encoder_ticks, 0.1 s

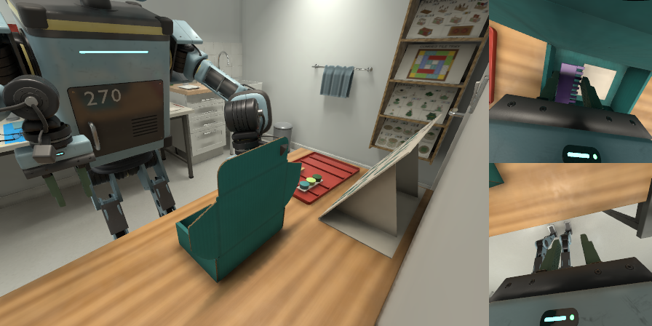R joints 83 55 -76 138 77 -96 81, 312 -209 157, -1 0 -100, 1 -100 0, 38. L joints 74 23 -62 90 49 -95 56, 543 122 105, 21 1 -98, 2 -100 -1, 41. Torso joints 479. Base. Camera 854 -231 442, -63 63 -45, 71 71 1
2992,2669,1179,3616,2926,955,2965,38,2886,2310,1340,3072,2603,964,2685,41,479,0,0,2048

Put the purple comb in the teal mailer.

2992,2669,1179,3615,2926,955,2964,38,2854,2301,1325,3031,2572,1014,2671,30,479,0,0,2048
